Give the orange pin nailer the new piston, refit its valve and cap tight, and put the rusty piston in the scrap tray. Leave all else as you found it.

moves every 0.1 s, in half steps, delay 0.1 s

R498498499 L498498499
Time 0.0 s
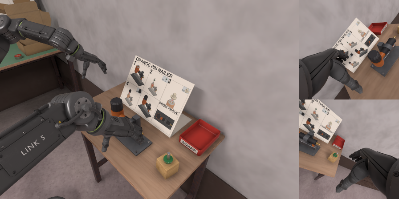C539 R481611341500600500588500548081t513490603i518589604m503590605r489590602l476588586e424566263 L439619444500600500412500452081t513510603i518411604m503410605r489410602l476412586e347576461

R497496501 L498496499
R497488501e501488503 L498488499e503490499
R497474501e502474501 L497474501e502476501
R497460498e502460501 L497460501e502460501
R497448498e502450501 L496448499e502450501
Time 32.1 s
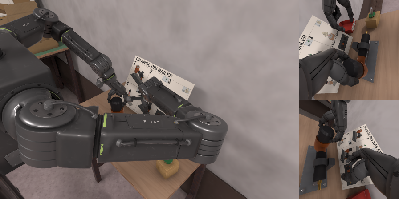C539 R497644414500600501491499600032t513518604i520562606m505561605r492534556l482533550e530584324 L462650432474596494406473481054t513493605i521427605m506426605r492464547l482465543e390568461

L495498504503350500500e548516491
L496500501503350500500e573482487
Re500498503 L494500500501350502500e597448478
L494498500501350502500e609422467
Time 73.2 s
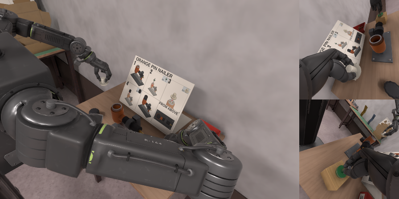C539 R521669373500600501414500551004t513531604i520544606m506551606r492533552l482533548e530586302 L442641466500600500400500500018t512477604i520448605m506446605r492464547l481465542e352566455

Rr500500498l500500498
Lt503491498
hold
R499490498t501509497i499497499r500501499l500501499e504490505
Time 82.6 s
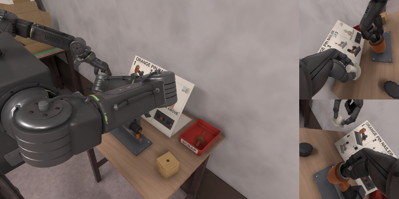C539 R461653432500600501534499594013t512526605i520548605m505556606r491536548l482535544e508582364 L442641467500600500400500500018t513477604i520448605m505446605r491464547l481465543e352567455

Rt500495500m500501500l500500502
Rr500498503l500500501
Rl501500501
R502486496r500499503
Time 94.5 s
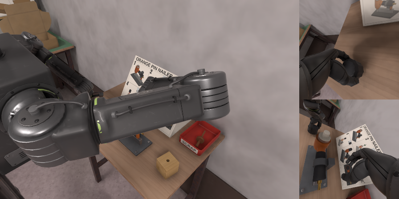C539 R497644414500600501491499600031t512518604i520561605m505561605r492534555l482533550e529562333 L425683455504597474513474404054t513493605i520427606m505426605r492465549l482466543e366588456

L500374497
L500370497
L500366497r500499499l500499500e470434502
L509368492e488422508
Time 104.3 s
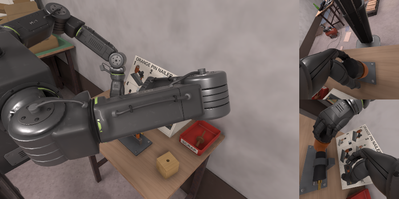C539 R497644414500600501491499600031t512518604i520561605m505561605r492534555l482533550e529562333 L462650432499597525497475597069t512502605i520420606m505420605r492467555l482467550e404562458

L503498500500350497500e438516514
Re498500504 L502498499500350497500e441530511
L502496499502350499500
L500496500502350499500
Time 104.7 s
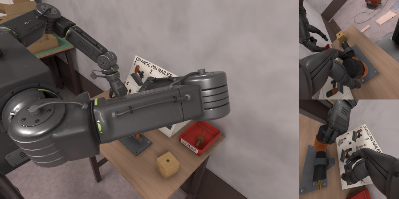C539 R497644414500600501491499600031t512518604i520561605m505561605r492534555l482533550e529562333 L462650432477597513417474549069t512502605i520420606m505420605r492467555l482467550e391566461

L501496502502350499500
L501498502502350499500
L500498503503350497500e520534496
L498498501503350497500e543522492
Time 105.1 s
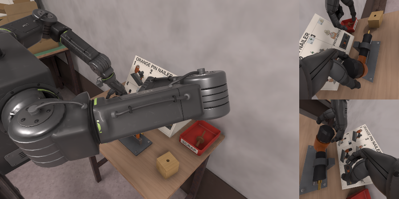C539 R497644414500600501491499600031t512518604i520561605m505561605r492534555l482533550e529562333 L462649432474596493407473476069t512502605i520420606m505420605r492467555l482467550e389570461

L497498500503350500500e572484488
L497498500501350502500e595454482
Re498500504 L496496501503364500500t500497500i500502500m500504500e600430475
L496496501504408502500t500491500i500508500m500509500
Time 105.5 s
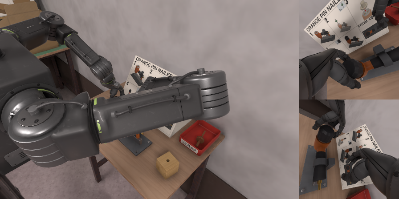C539 R497644414500600501491499600031t512518604i520561605m505561605r492534555l482533550e529562333 L462649432492596474470473409069t512502605i520420606m505420605r492467555l482467550e403566458

Lt500489500i500510500m500512500e542466485
Lt500491500i500509500m500501500
Lt501499500i499499500m500501500
L496498498t501492500i499501500m500504499r500500498l500500498
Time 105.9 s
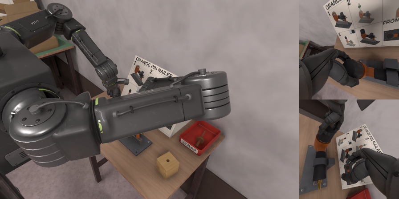C539 R497644414500600501491499600031t512518604i520561605m505561605r492534555l482533550e529562333 L462649432500597474498474403056t512495605i521426606m505426606r492467555l482467550e408562457

Lt501485499i499505500m500509498
Lt501485499i499507500m500508499r500500497l501500498
L500498500500514500500t500482499i499511500m500511499l501500498
L502498499500558500500t500482498r500500498
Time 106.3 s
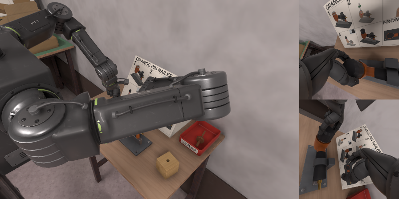C539 R497644414500600501491499600031t512518604i520561605m505561605r492534555l482533550e529562333 L462649432499597474498474403054t513493605i520426606m505427605r492467553l483467548e408562457

L502498499500606500500r500500498l500500498
L502498496499638498500r500500498l500500498e439506518
L502498496499648498500r500500498e432510519
L500498494497650500500e431518517
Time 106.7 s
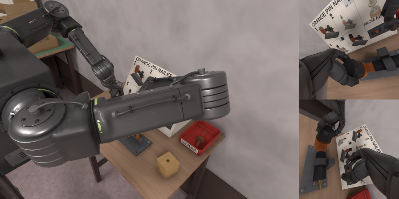C539 R497644414500600501491499600031t512518604i520561605m505561605r492534555l482533550e529562333 L462649432484597479444474422054t513493605i520426606m505427605r492467550l483467545e400562459

L499500493499650498500r500499498l500499498e448514510
L499500493499650498500e466506506
L496498493499650498500
L496498493497648500500
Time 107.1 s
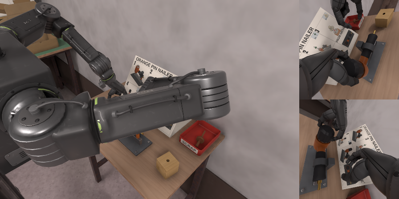C539 R497644414500600501491499600031t512518604i520561605m505561605r492534555l482533550e529562333 L462649432474596496405474484054t513493605i520426606m505427605r492466548l482466544e393563460

L496498495498644501500t500483498m501512498r499499499l500499499e514510498
L496500495498644501500
L493498495498648501500
L493498495497650500500
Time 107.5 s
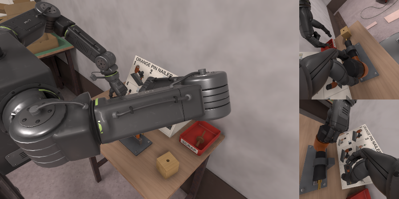C539 R497644414500600501491499600031t512518604i520561605m505561605r492534555l482533550e529562333 L462649432482596520434473570054t513492605i520425606m505426605r491465547l482465543e395565460

L492498497498652501500e546528489
L492500497498652501500r500499500e561512485
L493498498500650503500e570498480
L492498499501650502500e571482478
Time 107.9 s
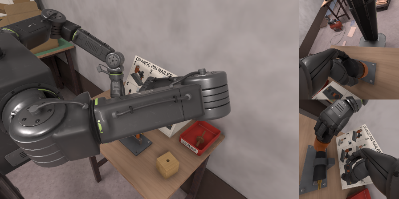C539 R497644414500600501491499600031t512518604i520561605m505561605r492534555l482533550e529562333 L462649432504597526514474596054t511493604i520426606m505426605r491465547l482465543e403568458

L493498501501650502500e570474474
L494498502500650500500e567456471
L495498504500650500500e562458471
L495498504502650499500e553450470
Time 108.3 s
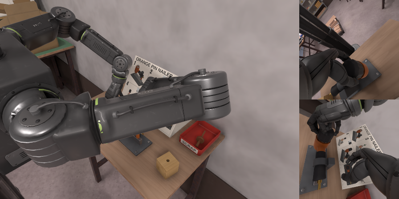C539 R497644414500600501491499600031t512518604i520561605m505561605r492534555l482533550e529562333 L462650432522597512583474549054t511493604i520427606m505427605r491464547l482465543e414562454

L498498504502638499500e542460475
L497498503503596500500
hold
Lt502482499m500510499
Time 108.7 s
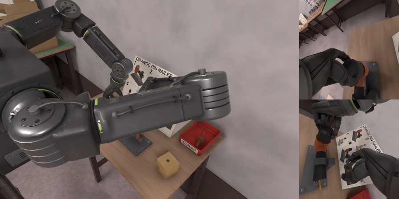C539 R497644414500600501491499600031t512518604i520561605m505561605r492534555l482533550e529562333 L462650432525597496595474484054t511493604i520427606m505427605r491464547l482465543e419557451

hold
L497496500499500498500
hold
hold
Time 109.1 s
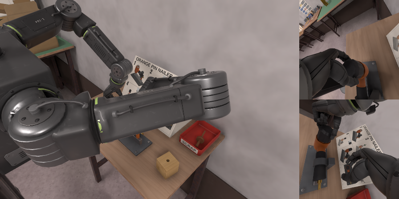C539 R497644414500600501491499600031t512518604i520561605m505561605r492534555l482533550e529562333 L462649432525597494594475478054t512494605i520427606m505428605r491464547l482465543e419557451

Lt502482498i500508499
Lt501491500i500504500m500505500
Lt500501500i499500500m500500501
L497498500i500499500m500499500
Lt500501500i500499500m500499499
Lt500502500i500498500m500498499
Lt500503500i500497500m500497500
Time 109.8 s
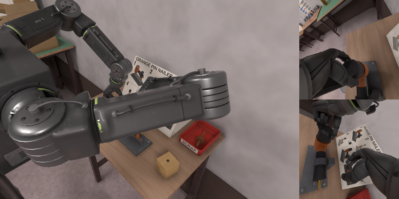C539 R497644414500600501491499600031t512518604i520561605m505561605r492534555l482533550e529562333 L462649432525597494594474478058t512496605i520425606m505426605r491464547l482465543e419557451

Lt501506500i500495500m500494500r500501503l500502502
Ll500501504
Lr500502504
Lr500501505l500500502
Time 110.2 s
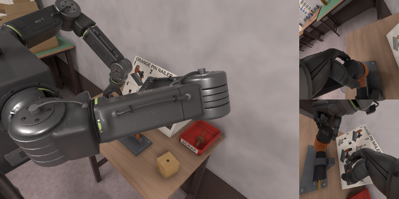C539 R497644414500600501491499600031t512518604i520561605m505561605r492534555l482533550e529562333 L462649432525597494594474478070t512502605i520420606m505420605r492466551l482467546e419557451

L499498498500468500500l500500501
L499498496500420500500l500500501e495512504
L498500494500378500500r500500502l500500501
L499500493500358500500l500500501e478518514
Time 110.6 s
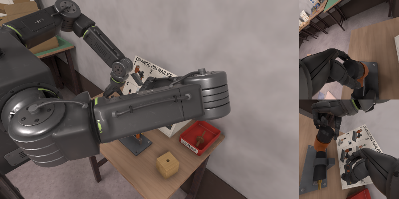C539 R497644414500600501491499600031t512518604i520561605m505561605r492534555l482533550e529562333 L462649432526597504596474514070t513502605i520420606m505419605r492467555l482467547e418558452

L500498494500352500500l500500501
L502498496500350500500l501500501
L502498496500350500500l501501502
L502500496500350500500
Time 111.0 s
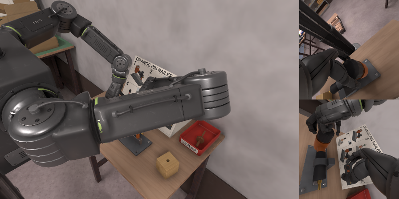C539 R497644414500600501491499600031t512518604i520561605m505561605r492534555l482533550e529562333 L462649432516596521559474576070t513502605i520420606m505419605r492467556l482467548e413560454

L502500496499350498500l500500501e436516523
L502500499499350498500e430514523
L502498499499350498500e435512519
L503498500499350498500e444508514
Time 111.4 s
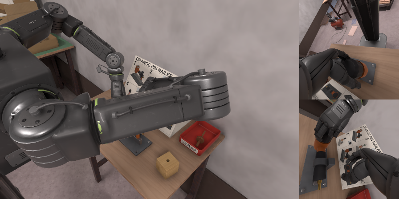C539 R497644414500600501491499600031t512518604i520561605m505561605r492534555l482533550e529562333 L462649432490596525467473590070t513502605i520420606m505419605r492467556l482467550e400562459

L503498500500350497500e451510510
L503498500500350497500
L502496499500350497500
L500498500500350497500
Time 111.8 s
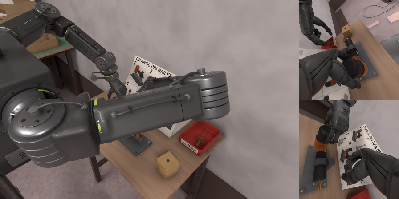C539 R497644414500600501491499600031t512518604i520561605m505561605r492534555l482533550e529562333 L462650433474596509409472531070t513502605i520420606m505419605r492467556l482467550e393563460

L500498500500350497500
L500498503503350497500
L500498503503350497500e525538495
L500498503504350499500e548522491
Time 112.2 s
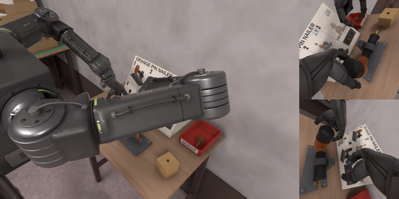C539 R497644414500600501491499600031t512518604i520561605m505561605r492534555l482533550e529562333 L462650432477596485419472449070t513502605i520420606m505419605r492467556l482467550e392569461

L497498500504350499500e570488487
Re500502500 L496498498503350500500m500501500e594452477
L496498501504382499500t500495500i500505500m500506500e584442475
L496496501504428502500t500489500i500511500m500512500
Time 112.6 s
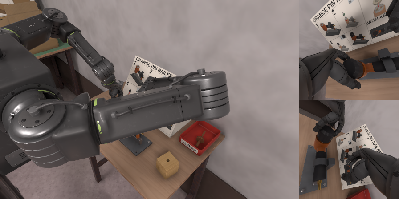C539 R497644414500600501491499600031t512518604i520561605m505561605r492534555l482533550e529562333 L462649432497596473486473405067t513501605i520421606m505421605r492467556l482467550e405564458

Lt500489500i500511500m500511500
Lt500496500i500499500m501500500
Lt500497500i499500500m500502500r500500499
Lt500490500i499504500m500506499r500500498l500500498
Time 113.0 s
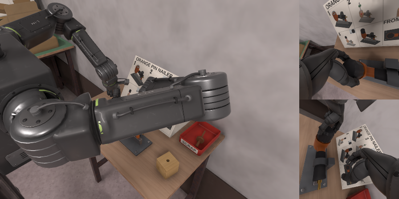C539 R497644414500600501491499600031t512518604i520561605m505561605r492534555l482533550e529562333 L462649432499597474498474404057t513496605i520426606m506426605r492467556l482467550e408562457

L499498498t500483499i499509500m499510499r500500497
Ll501500498
L500498500500532500500t500483498i499510499m500511498r500500498l501499498
L502498499499580498500r500500498e477484507
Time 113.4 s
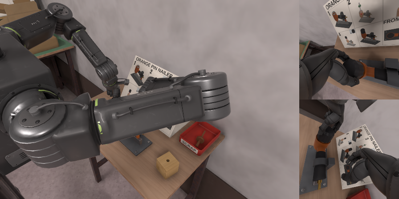C539 R497644414500600501491499600031t512518604i520561605m505561605r492534555l482533550e529562333 L462649432498597474495474404054t513494605i520427606m505427605r492467553l482467547e408562457

L502498496499622498500t500482498r500500498l500500498e452494515
L500498494499642498500i500509500r500500498l500500498e435508519
L500498494499648498500e429522519
L500498494499650498500r500500498l500500498e436514515
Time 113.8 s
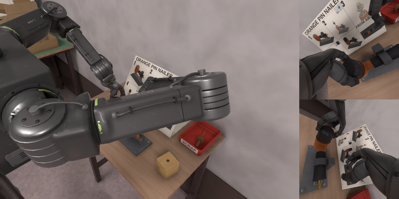C539 R497644414500600501491499600031t512518604i520561605m505561605r492534555l482533550e529562333 L462650432480596482429474434054t513494604i520427605m505427605r492467550l482466545e398562459

L499498493499650498500e457508508
L498498494499650498500e474502504
L496498493499650498500t499483499r500499499l500499499e489502502
L496498493499650498500
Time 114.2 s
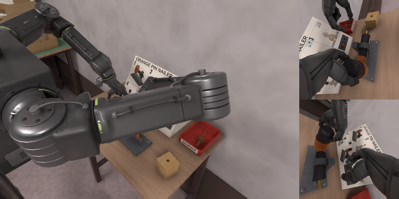C539 R497644414500600501491499600031t512518604i520561605m505561605r492534555l482533550e529562333 L462650432474596504405473514054t513493605i520426605m505427605r492467549l482466543e392563461

L495498494497650500500
L495498494498650501500
L493498495498652501500t500484499i499511500r500499499
L492498497498652501500e545528491
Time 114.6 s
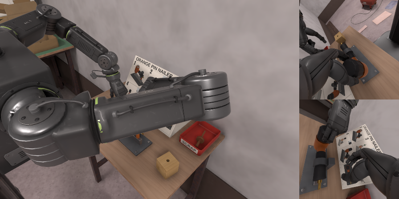C539 R497644414500600501491499600031t512518604i520561605m505561605r492534555l482533550e529562333 L462650432484596522442473577054t512493605i520426605m505426605r492466548l482465543e395565460

L493498498498652501500e552522487
L493498498498650501500e562504483
L493498501498650501500
L493498501500650503500t501484498r499499499e568482478
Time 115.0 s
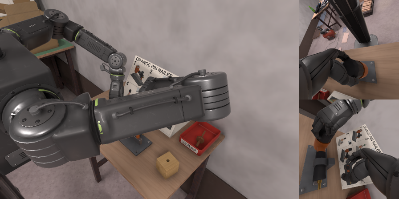C539 R497644414500600501491499600031t512518604i520561605m505561605r492534555l482533550e529563333 L462650432510597524535474590054t512493605i520427606m505427605r492465547l482465543e405568458

L494498502501650502500e575462470
L494498502501650502500e570450469
L495498504502650499500e552458474
L498498504500650500500e549456471
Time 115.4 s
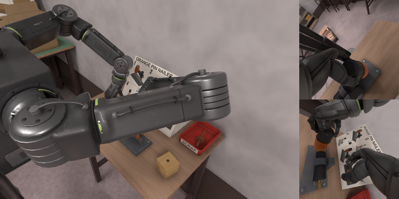C539 R497644414500600501491499600031t512518604i520561605m505561605r492534555l482533550e529562333 L462650432524597510588474539054t512494604i520427606m505427605r491464547l482465543e413563455

L498498504500618500500t502482499i500509500
L498496501501570502500
hold
L497498500502508499500
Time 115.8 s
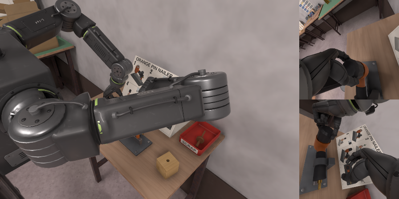C539 R497644414500600501491499600031t512518604i520561605m505561605r492534555l482533550e529562333 L462650432524597494594475478054t513494605i520427606m505427605r491464547l482465543e420557451

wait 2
Lt501488499i499506499m500507499
Lt500496500i500502500m500502500
Lt500501500i500499500m500499500
Lt500501500i500498500m500499500
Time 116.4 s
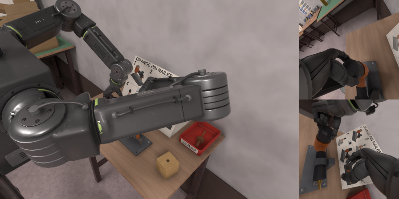C539 R497644414500600501491499600031t512518604i520561605m505561605r492534555l482533550e529562333 L462650432525597494594474478056t513495605i520427605m505427605r491464547l482465543e419557451

Lt500501500i500498500m500498500
Lt500502500i500497500m500498500
Lt500506500i500494500m500494500r500500501l500500501
Li500496500r500501503l500501503
Lr500501506
Li500499500r500500504l501501504
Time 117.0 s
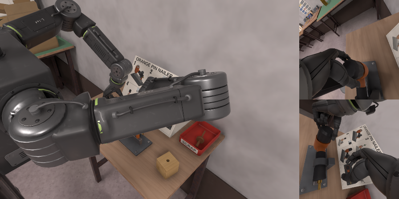C539 R497644414500600501491499600031t512518604i520561605m505561605r492534555l482533550e529562333 L462650432525597494594474478069t512502605i520420606m505420605r491465549l481466545e419557451

L499498498500488500500r500500502l500500503
L497498497500446500500r500500502e498504501
L499498496500398500500l500500501
L498500494500366500500r500500502l501500501e479512513
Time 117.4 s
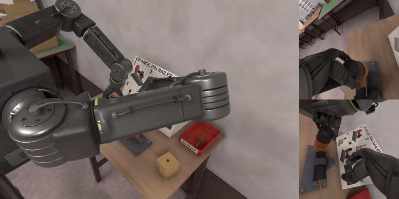C539 R497644414500600501491499600031t512518604i520561605m505561605r492534555l482533550e529562333 L462650432526597499596474494070t512502605i520419606m505420605r491465553l481466548e419558452

L500500494500354500500
L500500494500350500500l500500501
L500498494500350500500r500501501
L502498496499350498500
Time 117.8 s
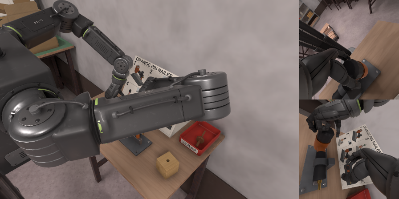C539 R497644414500600501491499600031t512518604i520561605m505561605r492534555l482533550e529562333 L462650432520597517575474561070t512502605i520419606m505420605r491465554l482466549e415560454

L503498497499350498500e431522527
L503498497499350498500
L502500499499350498500e433510520
L503498500499350498500e438506517
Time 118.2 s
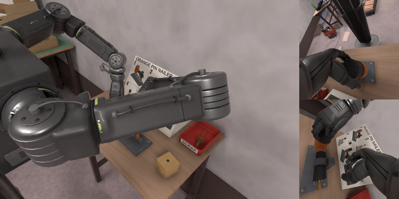C539 R497644414500600501491499600031t512518604i520561605m505561605r492534555l482533550e529562333 L462650432496596526488473596070t512502605i520419606m505420605r491466555l481466549e402562459

L503498500499350498500e441512514
L503496500500350497500e447516512
L502498499500350497500e457526508
L502498499500350497500
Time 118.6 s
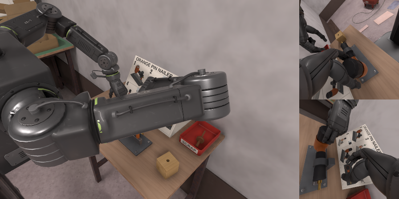C539 R497644414500600501491499600031t512518604i520561605m505561605r492534555l482533550e529562333 L462650433478596516424473560070t512502605i520419606m505420605r491466555l481466549e394564460

L501498502500350497500
L501498502503350497500
L500498503503348497500e517536496
L500498503503348497500e539520493
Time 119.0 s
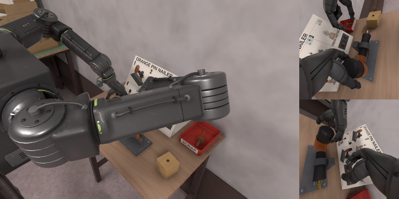C539 R497644414500600501491499600031t512518604i520561605m505561605r492534555l482533550e529562333 L462650432474596491409472468070t512502605i520419606m505420605r491466555l481466549e391571461

L498498501503348497500e569484488
Re498500504 L497498500503350500500e594450480
L496496501504362502500t500497500i500502500m500504500l501501501e604430471
L496496501504404502500t500491500i500508500m500509500
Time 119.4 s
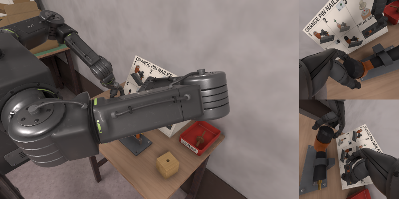C539 R497644414500600501491499600031t512518604i520561605m505561605r492534555l482533550e529562333 L462650432489596475459472413070t512502605i520419606m505420605r491466555l481466549e399569459

Lt500489500i500511500m500512500e544466483
Lt500490500i500510500m500505500
Lt500498500i499499500m500501500
Lt501491500i499502500m500505499r500500498l500500498
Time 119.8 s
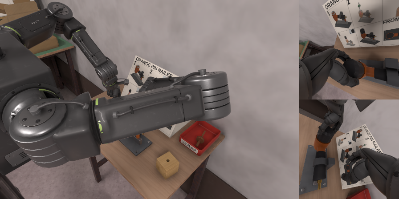C539 R497644414500600501491499600031t512518604i520561605m505561605r492534555l482533550e529562333 L462650432500596474498474404056t512495605i521427606m505427605r491466555l482467550e408561457

Lt501484499i499506500m500508499
L499498498t501484499i499507500r500500497l501500498
L500498500500510500500t501482498i499510499m500511498l501499498
L502498499500554500500m500512498r500500498
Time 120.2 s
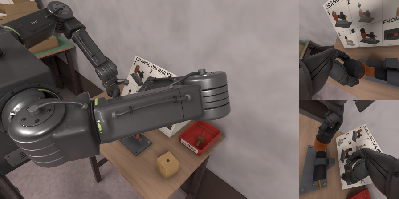C539 R497644414500600501491499600031t512518604i520561605m505561605r492534555l482533550e529562333 L462650432499597474498474403054t513493605i520426606m505427605r491466553l482467548e409561456

L503498497500602500500r500500498l500500498
L502498496499636498500m500511499r500500498l500500498e438512519
L502498496499646498500e420528524
L500498494499648498500r500500498l500500498e425528520
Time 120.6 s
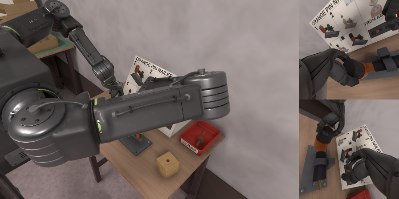C539 R497644414500600501491499600031t512518604i520561605m505561605r492534555l482533550e529562333 L462650432485596479445474421054t513493605i520427605m505427605r492466551l482467546e400562459

L499498493499650498500e444518511
L499498493500650500500e466508506
L498498491499650498500t499483498i500511500r500499499l500499499
L496498493497650500500e509490498
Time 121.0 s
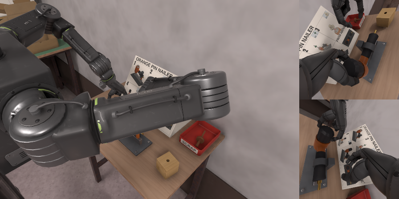C539 R497644414500600501491499600031t512518604i520561605m505561605r492534555l482533550e529562333 L462650432473596499404473493054t514493605i520426605m505427605r492466549l482467544e393564461

L496498493497650500500
L495498494497650500500
L492498494497650500500r500499499l500499499
L492498494498650501500e540534492
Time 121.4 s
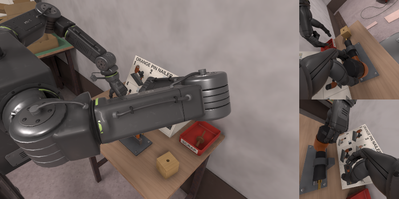C539 R497644414500600501491499600031t512518604i520561605m505561605r492534555l482533550e529562333 L462650432480596518427473563054t513492604i520426605m505427605r492466548l482466543e394564460

L492498497498650501500e551526488
L492498497500650503500e558518485
L492498499500650503500e565504481
L492498499500652503500e564490479
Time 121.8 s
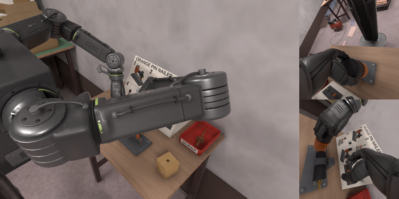C539 R497644414500600501491499600031t512518604i520561605m505561605r492534555l482533550e529562333 L462650432502597526503474596054t512492604i520426605m505426605r492465547l481465543e401568459

L493498501501652502500e570474474
L494498502500650500500e567454471
L495496504500650500500t503482499i499509500r500499499e562452471
L495496504500650500500
